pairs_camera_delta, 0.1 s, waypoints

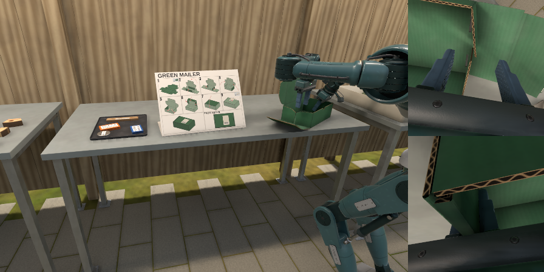R 653 -160 1429, -29 69 66, -73 29 -62, 9. L 486 -160 1208, -1 88 47, -78 29 -55, 57. Base. Camera 475, 1 -91 -42

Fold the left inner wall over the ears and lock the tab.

R: position x=+0 y=+14 z=+7 rotation rx=+0.3 ry=+0.7 rz=-0.5 grip=-9 | L: position x=-20 y=-5 z=-13 rotation rx=+1.1 ry=+0.2 rz=-2.6 grip=+11 | base forward=+0 left=+0 turn_left=+0.0
